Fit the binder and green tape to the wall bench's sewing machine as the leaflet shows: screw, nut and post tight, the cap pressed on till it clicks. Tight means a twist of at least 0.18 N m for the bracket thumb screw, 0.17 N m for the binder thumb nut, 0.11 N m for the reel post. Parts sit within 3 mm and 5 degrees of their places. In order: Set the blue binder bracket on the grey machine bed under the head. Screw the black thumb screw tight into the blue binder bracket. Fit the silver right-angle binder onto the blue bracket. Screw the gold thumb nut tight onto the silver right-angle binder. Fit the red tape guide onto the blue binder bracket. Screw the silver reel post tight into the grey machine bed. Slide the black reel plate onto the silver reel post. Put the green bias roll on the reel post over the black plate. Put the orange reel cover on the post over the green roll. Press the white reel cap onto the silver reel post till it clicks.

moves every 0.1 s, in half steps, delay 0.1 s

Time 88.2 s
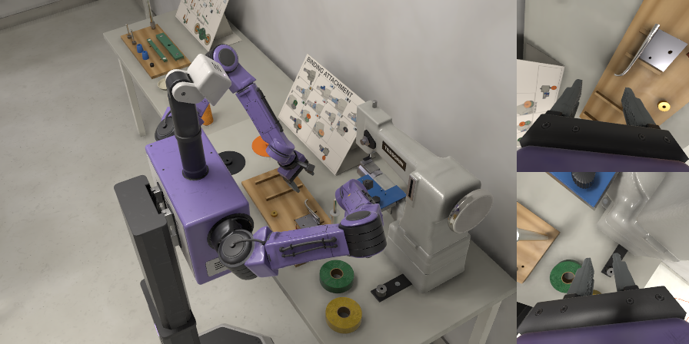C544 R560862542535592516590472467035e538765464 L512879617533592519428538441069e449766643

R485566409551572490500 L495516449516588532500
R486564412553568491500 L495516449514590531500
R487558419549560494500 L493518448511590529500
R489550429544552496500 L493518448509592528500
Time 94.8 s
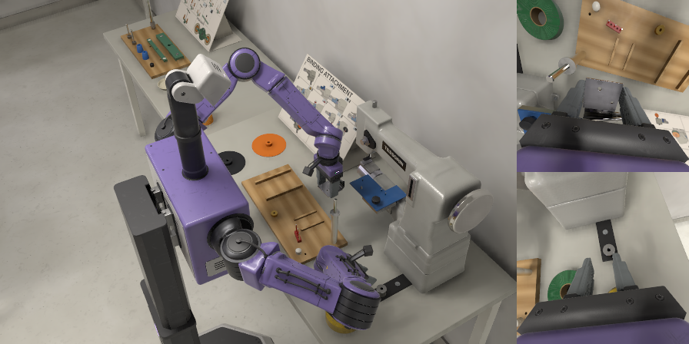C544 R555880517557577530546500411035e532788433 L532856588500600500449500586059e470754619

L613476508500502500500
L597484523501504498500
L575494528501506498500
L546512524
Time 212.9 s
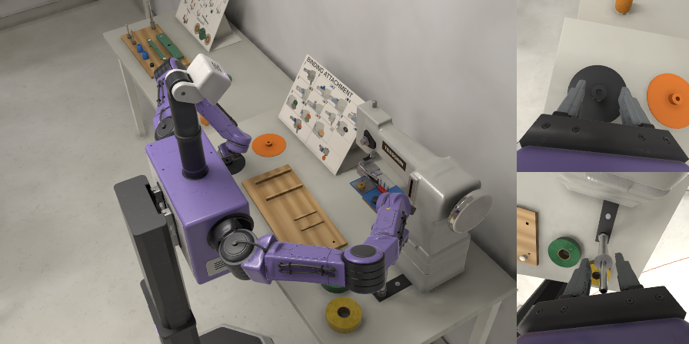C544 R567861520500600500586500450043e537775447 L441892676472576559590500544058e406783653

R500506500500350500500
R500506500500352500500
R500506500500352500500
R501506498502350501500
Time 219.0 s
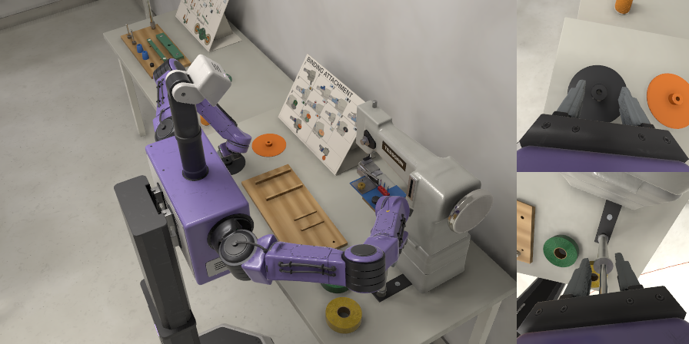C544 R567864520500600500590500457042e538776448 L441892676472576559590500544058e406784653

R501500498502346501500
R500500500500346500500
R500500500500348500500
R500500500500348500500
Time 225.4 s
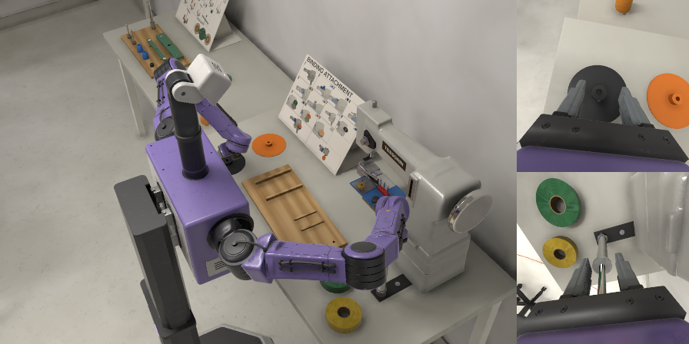C544 R567864520500600500586500551042e538774449 L441892676472576558590500544058e406783653

R500500500500348500500
R500500500500346500500
R500500500500354500500
R500500500500396500500
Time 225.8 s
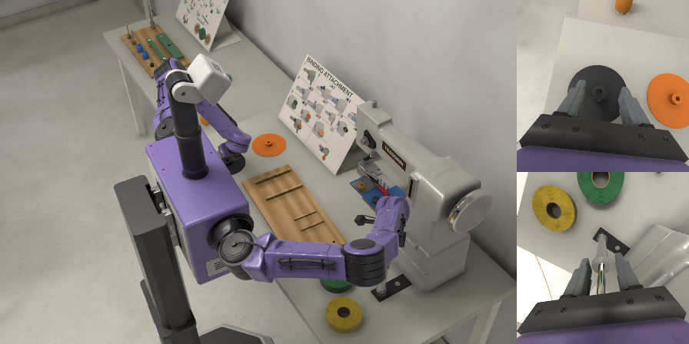C544 R567864520500600500515500599042e538772450 L441892676472576559590500544058e406783653

R500498500500444500500
hold
hold
hold
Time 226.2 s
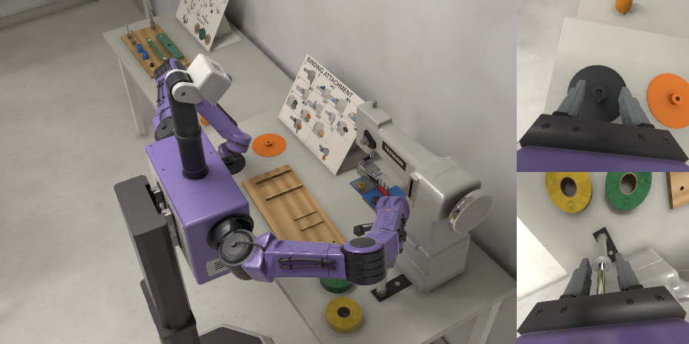C544 R567864520500600500480500598042e538772450 L441892676472576559590500544058e406783653

hold
R500500500500548500460
R498500499500598500460
R497500501500636500468
R499500502500650500500
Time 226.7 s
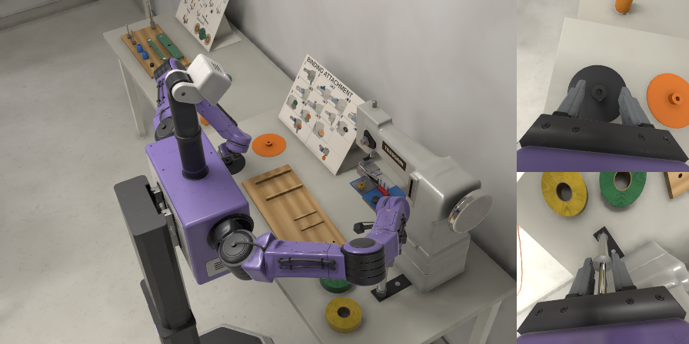C544 R567864519500600500501500600031e538772450 L441892676472576559590500544058e406783653

R498500504500652500500
R498500504500654500500e502518492
R498500504500654500500
R498500504500654500500
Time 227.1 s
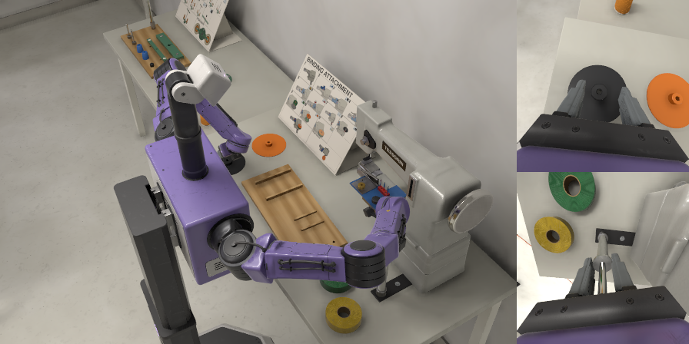C544 R567864519500600500577500564031e538773450 L441892675472576559590499544058e406783653

R500500504502654501500
R500500504502652501500
R502500505501652498500
R502500505501652498500
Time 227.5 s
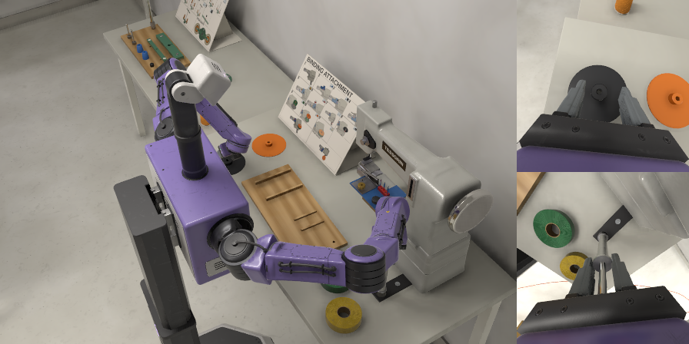C544 R567864519500600499598500481031e538776448 L441892676472576559590499544058e406783653

R502500505501654498500
R502500505501654498500
R503500503501654498500
R505500504501654498500
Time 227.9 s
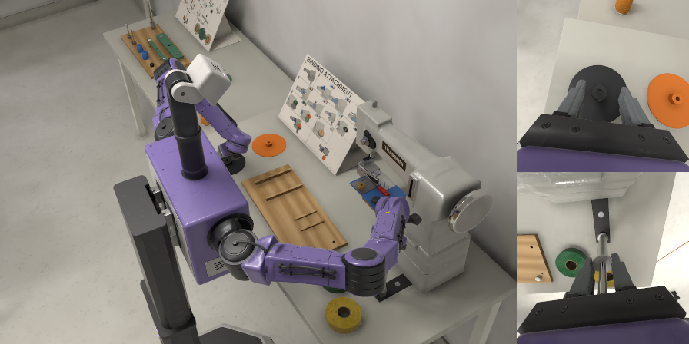C544 R567864519499600500548500412031e538777447 L441892676472576559590499544058e406783653

R505500504500654500500
R505500503498654499500
R504500502498654499500
R504500502498648499500
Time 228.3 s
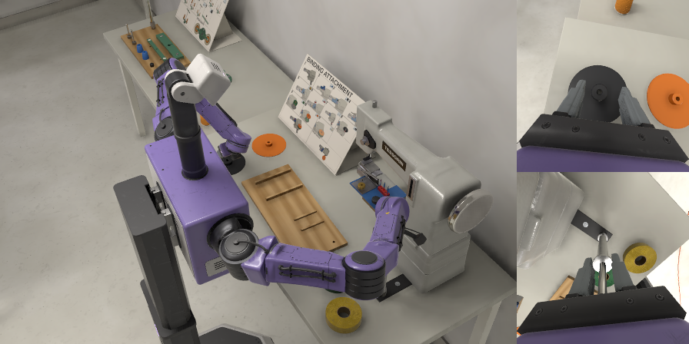C544 R567864519499600500463500407031e538780447 L440892676472576559590499544058e406783653

R504500502498620499500
R502500501500590500500
R502500501500566500500
R502500501500556500500
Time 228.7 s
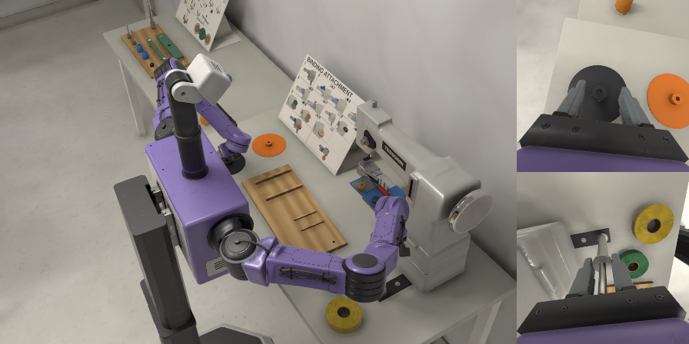C544 R567864520500600500410500455031e538781446 L441892676472576559590499544058e406783653

R502500501500552500500
R503500499500556500500
R503500499500582500500
R502500501500606500500
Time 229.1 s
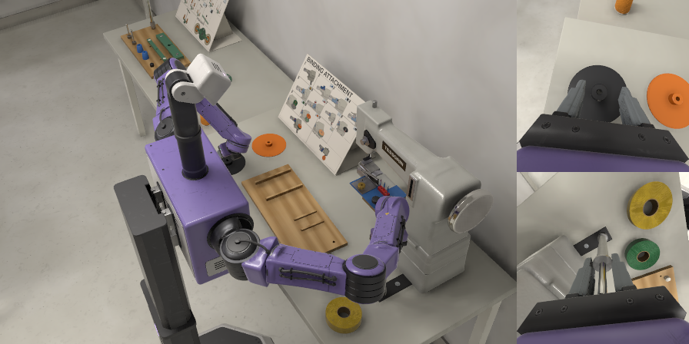C544 R567864520500600500401500486031e538782446 L441892676472576559590500544058e406783653

R500500500500590500500
hold
R500500500
R500500500500504500500
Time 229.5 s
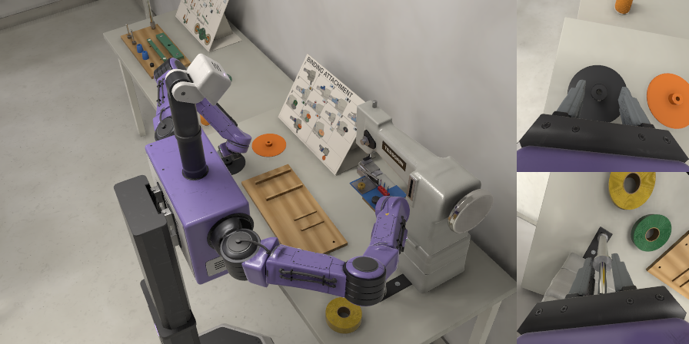C544 R567864519500600500406500534031e538783445 L441892676472576559590500544058e406783653

hold
hold
R500500500500452500511
R500500500500402500500
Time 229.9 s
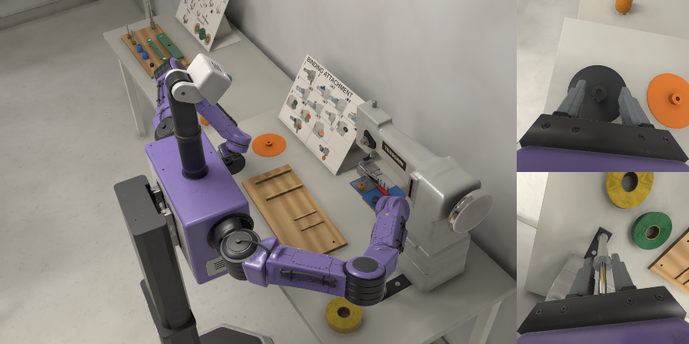C544 R567864519500600500406500535031e538783445 L441892676472576559590500544058e406783653

R500500500500364500500
R500500500500352500500e501494503
R500500500500348500500
R500500500500348500500
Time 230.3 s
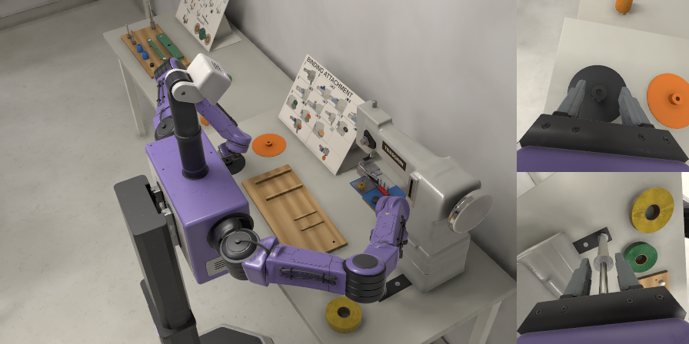C544 R567864520500600500407500463042e538782446 L441892676472576559590500544058e406783653

R501500498500346500500
R500500500500348500500
R498500499500348500500
R500500500500348500500
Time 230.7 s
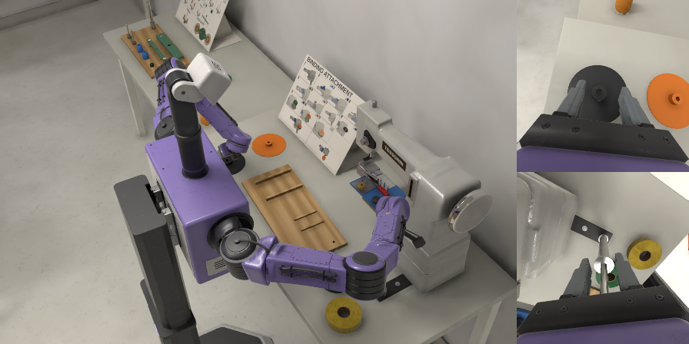C544 R567864520500600500469500405042e538780447 L441892676472576559590500544058e407783653

R500500500500346500500
R500500500500346500500
R500500500500346500500
R500498500500348500500
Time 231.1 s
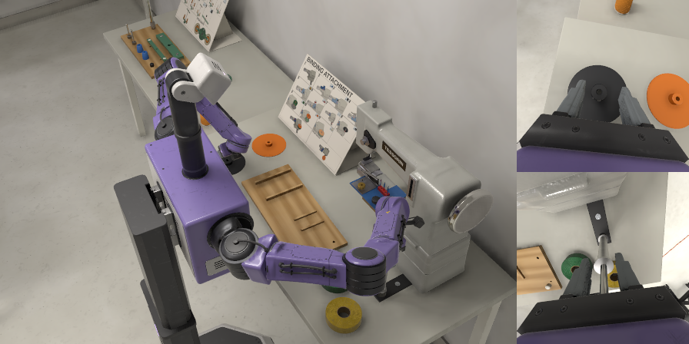C544 R567865520500600500554500416042e538777448 L441892676472576559590500544058e407783653

R500500500500348500500
R500500500500348500500
R498500499499348502500
R500500500499348502500
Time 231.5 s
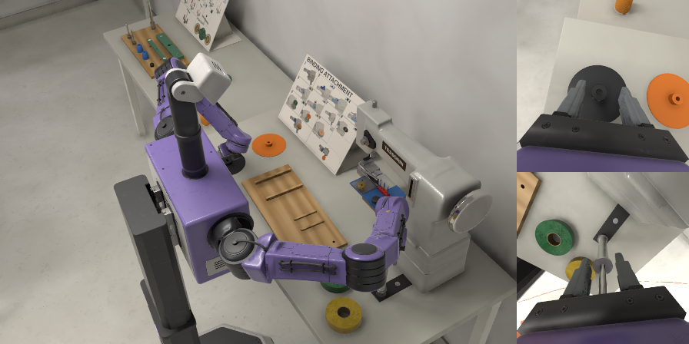C544 R567865520500600500599500488042e538775449 L441892676472576559590500544058e407783653

R500500500502348501500
R500498500502346501500
R499500497500346500500e498498499
R500500500500346500500
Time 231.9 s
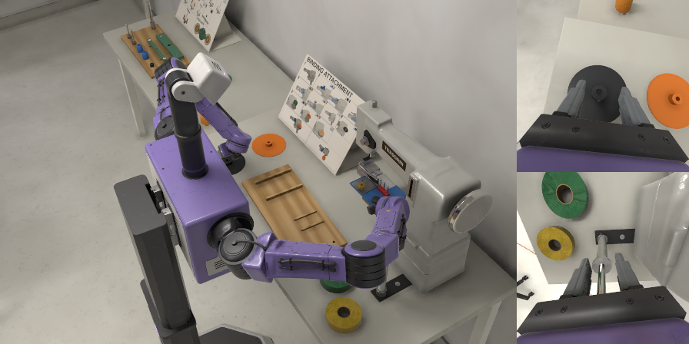C544 R567865519500600500572500569042e538773450 L441892676472576559590500544058e407783653

R500500500500348500500
R502498501500356500500
R500500500500396500500
hold
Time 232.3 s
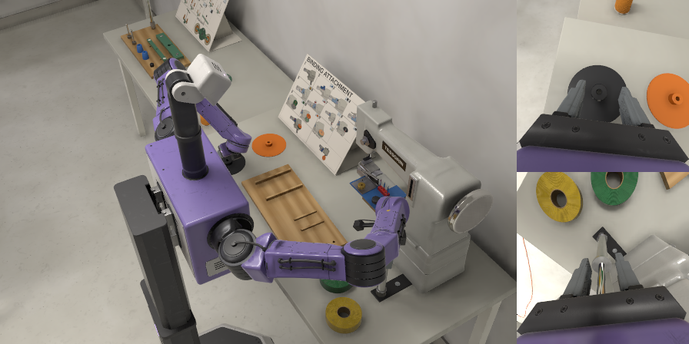C544 R567864520500600500495500600042e538773450 L441892676472576558590500544058e406783653

hold
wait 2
R500500500500500500500
hold
R500500500500526500460
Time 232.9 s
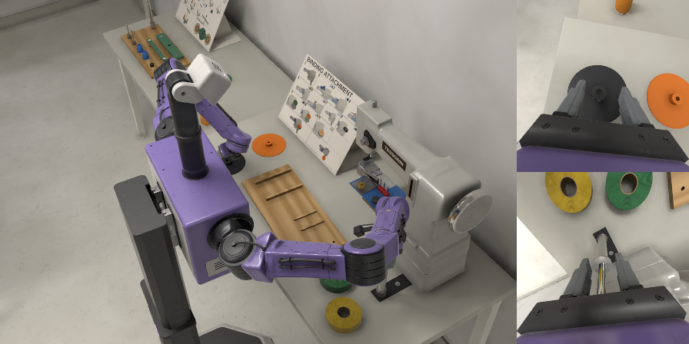C544 R567865520500600500480500598042e538772450 L441892676472576559590500544058e406783653

R500500500500572500460
R500500500500616500467
R499500502500642500500
R499500502500650500500
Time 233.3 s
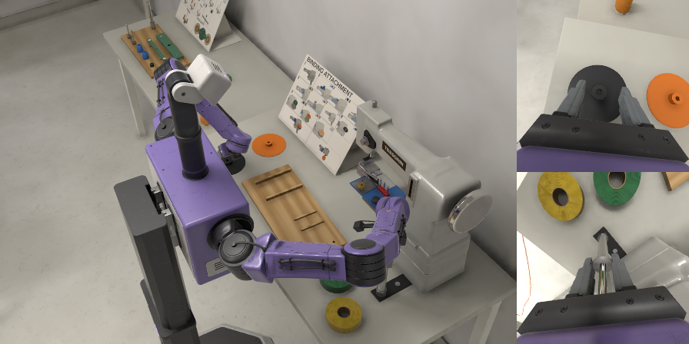C544 R567865519500600500512500599031e538773450 L441892676472576559590500544058e406783653

R499500502500652500500
R498500504500654500500
R500500504500654500500
R500500504500654500500
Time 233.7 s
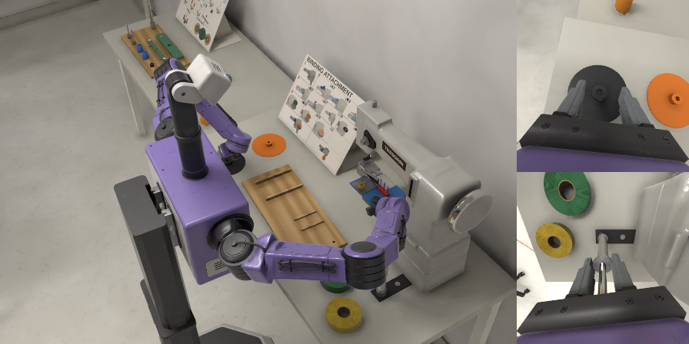C544 R567865519500600500583500555031e538774449 L441892676472576559590499544058e406783653

R500500504500652500500
R500500504500652500500
R500500504500654500500
R502500505500654500500
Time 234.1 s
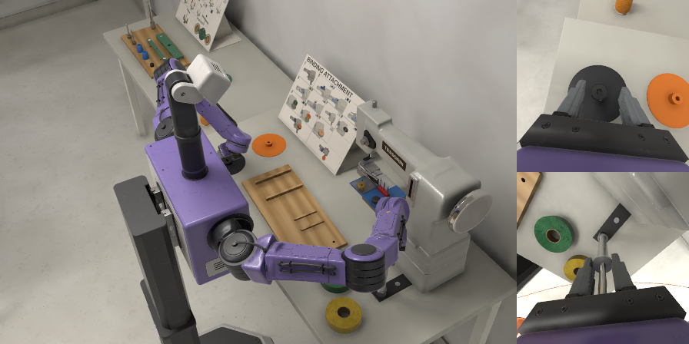C544 R567865519500600500596500471031e538775449 L441892676472576559590499544058e406783653

R503500503500654500500e500516491
R503500503501652498500
R503500503501652498500
R503500503500652500500
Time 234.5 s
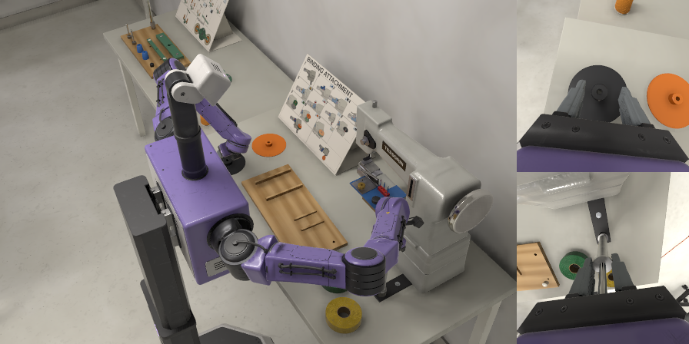C544 R567865519499600500538500408031e538778448 L441892676472576559590499544058e406783653

R503500503500654500500
R503500503498636499500
R504500502498606499500
R504500502500576500500
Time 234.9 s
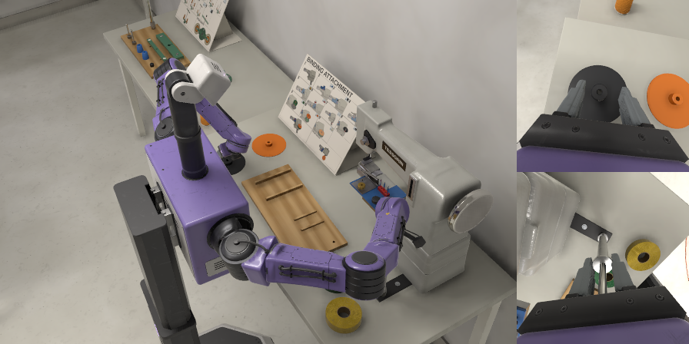C544 R567865519499600500455500411031e538780447 L441892676472576559590499544058e406783653

R502500501500560500500
R500500500500490500500
hold
hold
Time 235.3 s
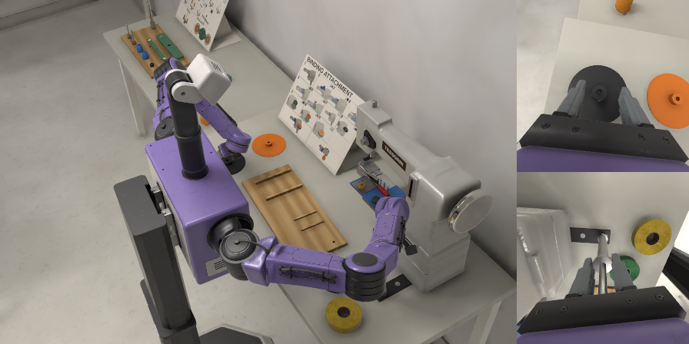C544 R567865519500600500428500430032e538780446 L441892676472576559590500544058e406783653

hold
hold
R502500501500514500500
R502500501500530500500
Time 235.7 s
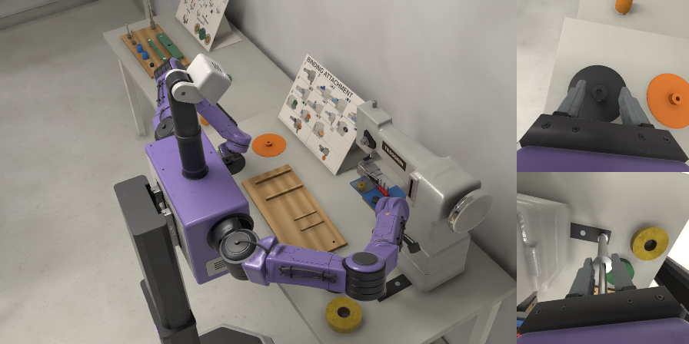C544 R567865519500600500438500422031e538780446 L441892676472576559590500544058e406783653

R502500501500544500500
R500500500500550500500
R500500500500552500500
R499500502500552500500
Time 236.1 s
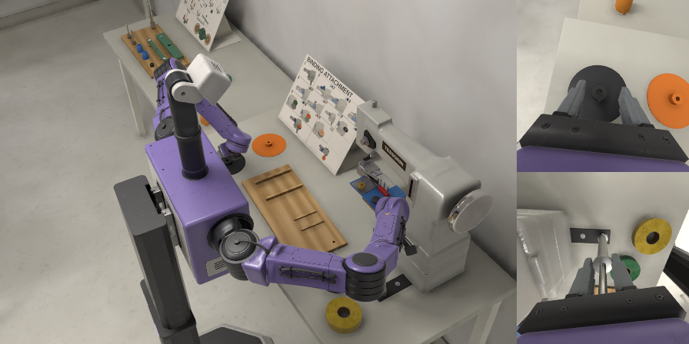C544 R567865519500600500424500435032e538780446 L441892676472576559590500544058e406783653

R499500502500538500500
hold
hold
hold
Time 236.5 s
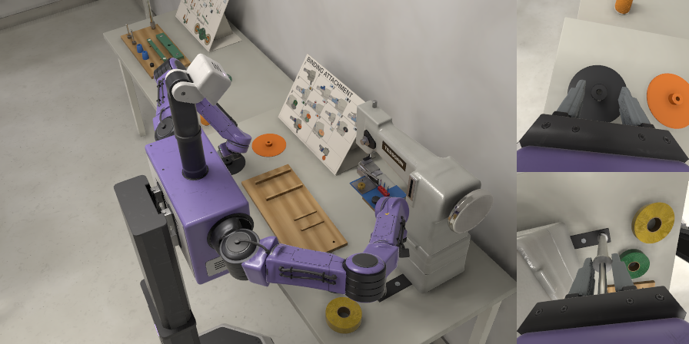C544 R567865520500600500412500453032e538781446 L441892676472576559590500544058e406783653

hold
R501500498500504500511
hold
hold
R500500500
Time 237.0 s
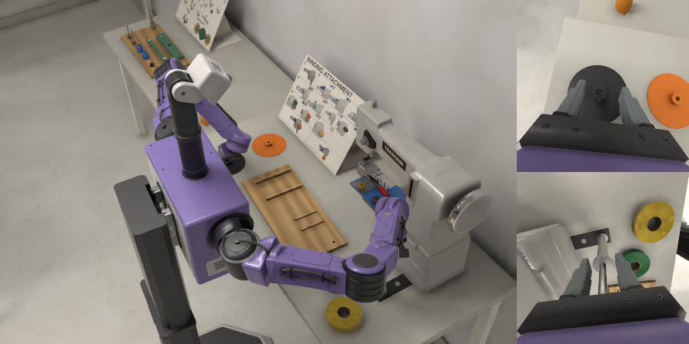C544 R567865519500600500411500454042e538781446 L441892676472576559590500544058e406783653

hold
hold
L494514508
L486528516
L485546517
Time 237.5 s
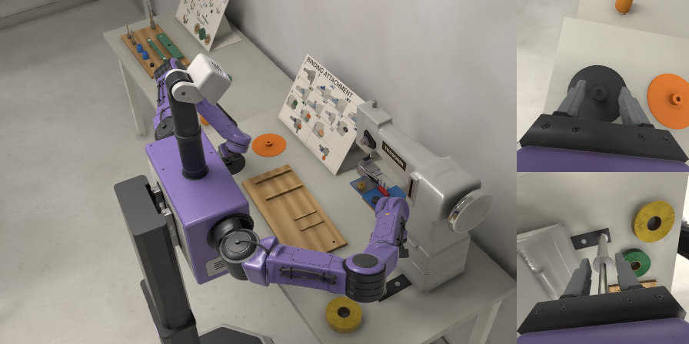C544 R567865519500600500411500455042e538781446 L440893676472576559590499544058e406783653

L490554513
L495554506
L499544502
L501528498
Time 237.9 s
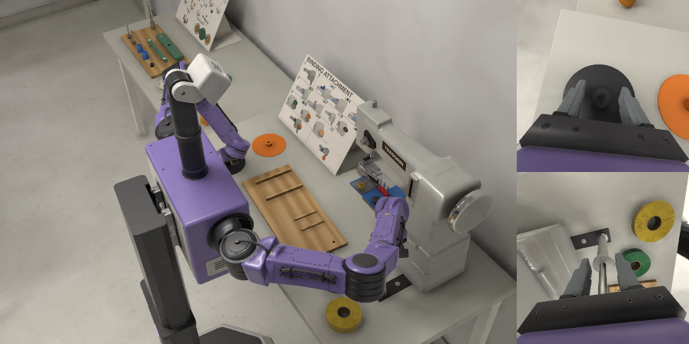C544 R567865519500600500411500455042e538781446 L438901679471576559590500544058e412787654

hold
hold
hold
hold
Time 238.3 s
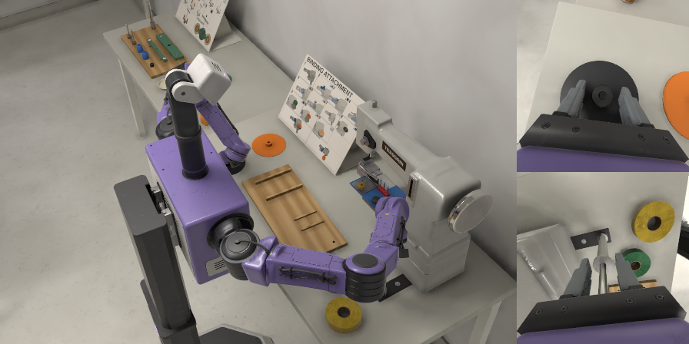C544 R567865519500600500411500455042e538781446 L439904678472576559590500544058e415788654

L500500500500500500460
L500500500500500500460
L500500500500500500460
L500500500500500500490
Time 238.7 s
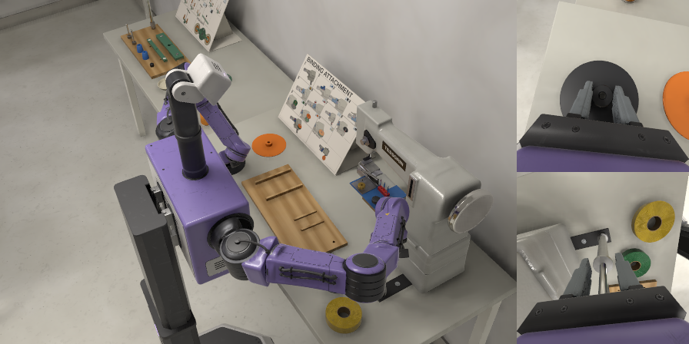C544 R567865519500600500411500455042e538781446 L439904678472576559590500544036e415788654

L500500500500500500490
L500500500500500500490
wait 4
R499482502500498500510
R497466505500496500500
R488464521503488497500
R473480538507476494500
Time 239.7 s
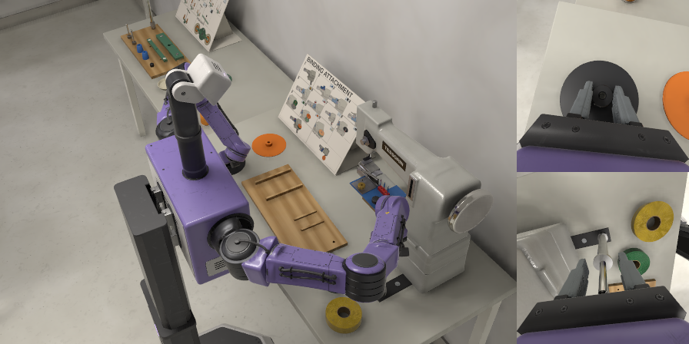C544 R567863520500600500411500454052e538780446 L439904678472576559590500544036e415788654

R459502556512456488500
R448520564516440479500
R442530559517428473500
R441532546518424466500
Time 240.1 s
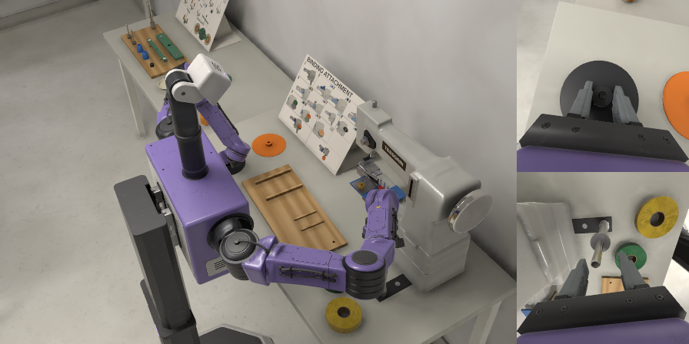C544 R562861527505600506423508437052e538779447 L439904678472576559590500544036e415788654

R443534533515422463500
R444536525514422460500
R446540521511424457500
R445542519508426453500
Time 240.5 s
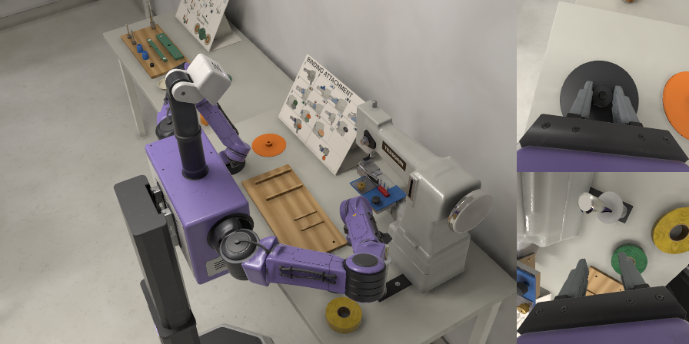C544 R552867534520596520461527412052e538781446 L439904678472576559590500544036e415788654

R444544516506428450500
R442546515503430446500
R441546513497432444500
R442546511496434441500e509540537
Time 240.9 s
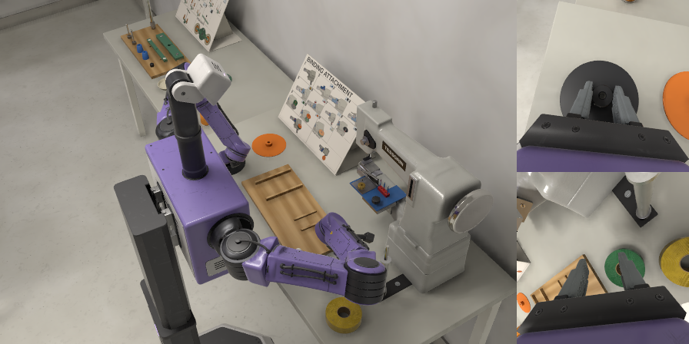C544 R543875537534587535509534406052e538785446 L439904678472576559590500544036e415788654

R443544509494438442500e509544546
R443542509493444444500
R450536508492454450500
R458532505493464457500
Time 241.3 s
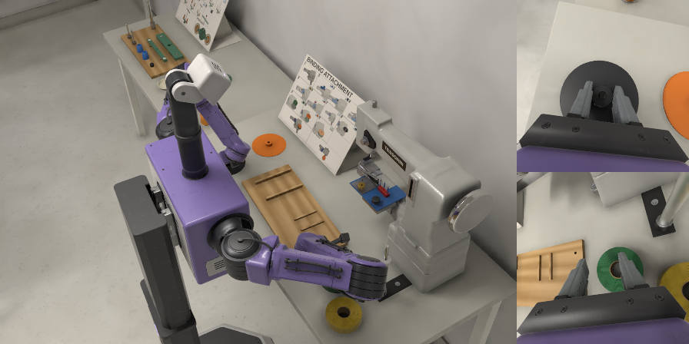C544 R534882538546576546551520416052e540791453 L439904678472576559590500544036e415788654

R467526505494472464500
R474520503496478472500
R484512501498486481500
L500496500
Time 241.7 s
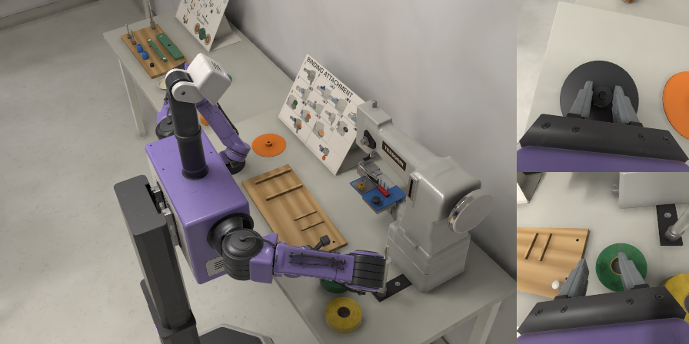C544 R527887539553566553569504427052e541796462 L439904678472576559590500544036e415788654

L500478500
L503460497
L516446483500506500500
L534440465501514503500
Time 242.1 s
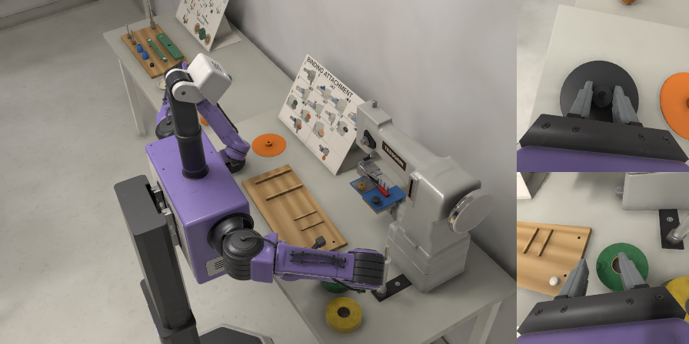C544 R527888539554564554571500429052e541798464 L439901678472576558590500544036e412787654

L558442441501524503500
L578444422501530503500
L590448410502536501500
L595450405500540500500
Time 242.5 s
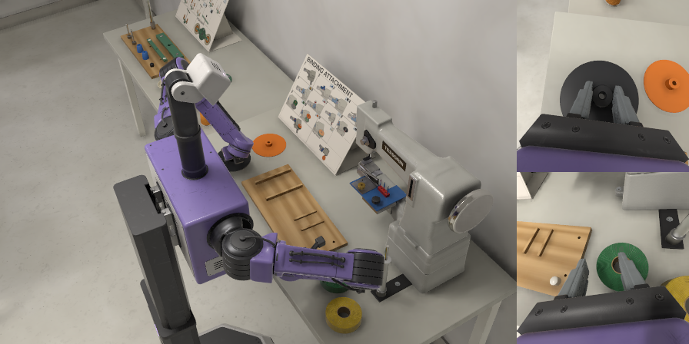C544 R526888539554564554571500429052e541798464 L447892670478576561594500534036e412782654

L594452402500542500500
L588456406500540500500
L562468432500530500500
L535484463
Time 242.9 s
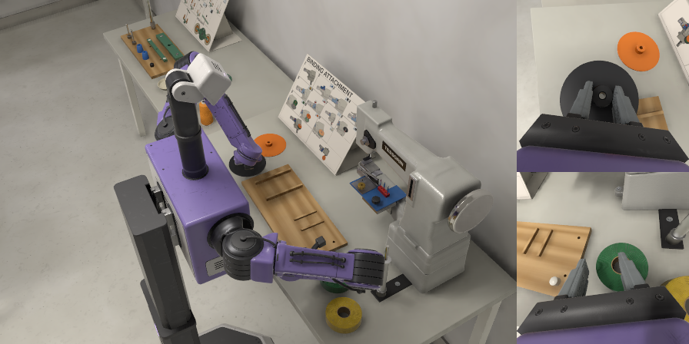C544 R526888539554564554571500429052e541798464 L462884654493576565599500511036e425777653

hold
L501500498
hold
hold
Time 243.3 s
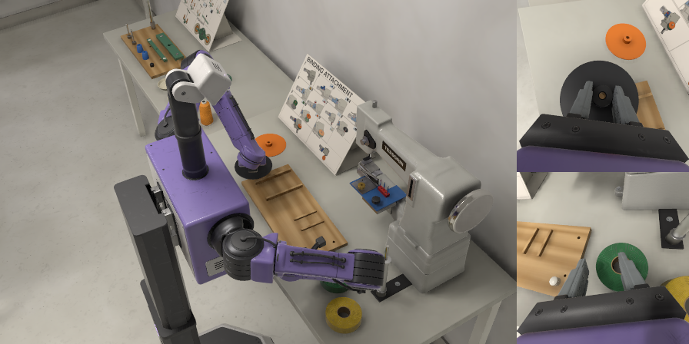C544 R526888539554564554571500429052e541798464 L466882650497576565600500504036e429776652

R500500500
L505496494500502500500
L530484468500514500500
L559470435500528500500e560476484
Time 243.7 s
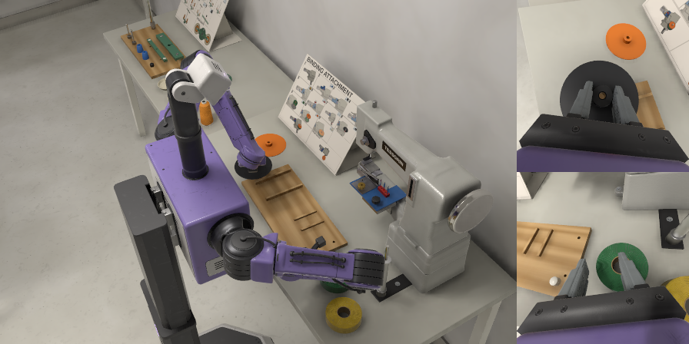C544 R527888539554564554571500429052e541798464 L467882649497576565600500504036e429776652

L581458410500540500500e581472473
L592454397500546500500e582472470
L594452396498548499500e579472462
L591454394498548499500
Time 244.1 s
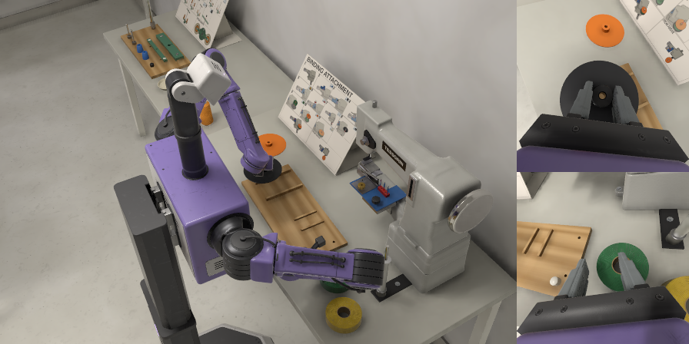C544 R526888539554564554571500429052e541798464 L478876637510576565599500485036e440772649

L590454396498548499500
L591456394498548499500
L592456393498548499500
L592456393500548500500
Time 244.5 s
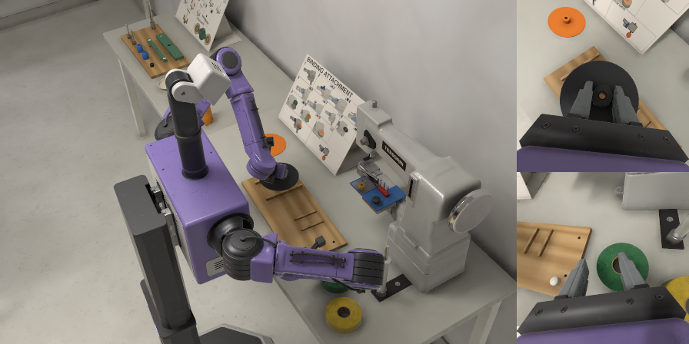C544 R526888540554564554571500429052e541798464 L493868620527576559591500458036e453768642

L590456392500548500500
L590456392500548500500
L588458391498548499500
L588458391498548499500
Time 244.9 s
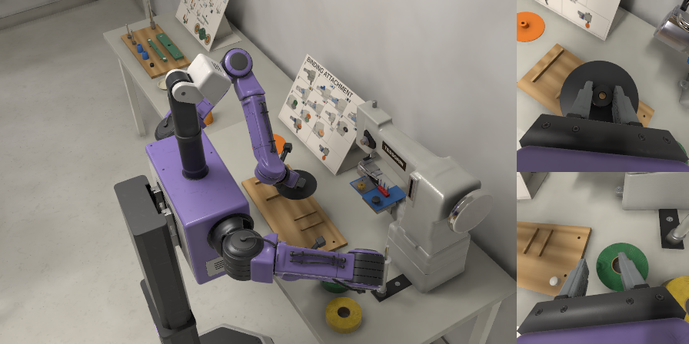C544 R526888539554564554571500429052e541798464 L508861602542576550576500435036e462765634

L587458393498548499500
L587458393498548499500e534486456
L587460393498548499500
L585460392498548499500
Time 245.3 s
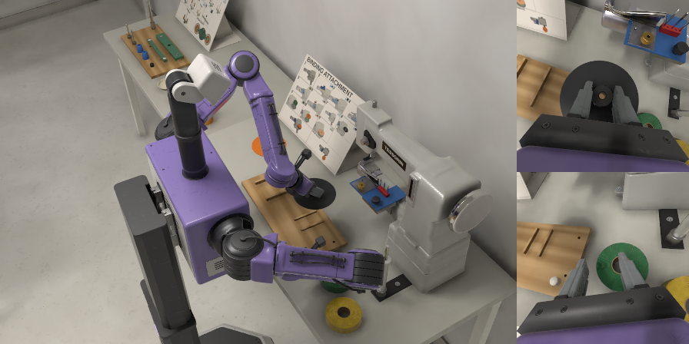C544 R526888539554564554571500429052e541798464 L522854583553576536556500417036e468763627

L584460389498548499500
L583462391498548499500
L583462391498548499500
L583464393499550497500
